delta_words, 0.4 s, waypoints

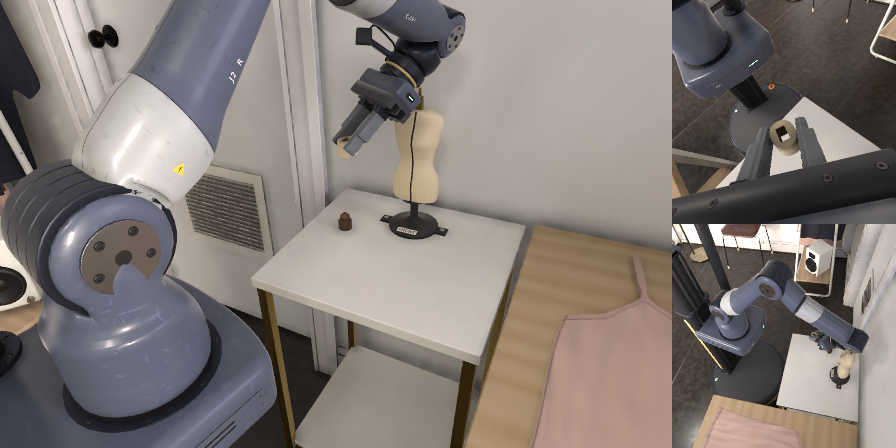R 3 275 673, -66 66 -35, -46 1 89, 28. Base. Camera 507, -3 54 84, 100 5 0

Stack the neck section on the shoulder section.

R right 35 up 39 away 34 tipaway 1 cw 26 tipleft 1 close 2 B500500500
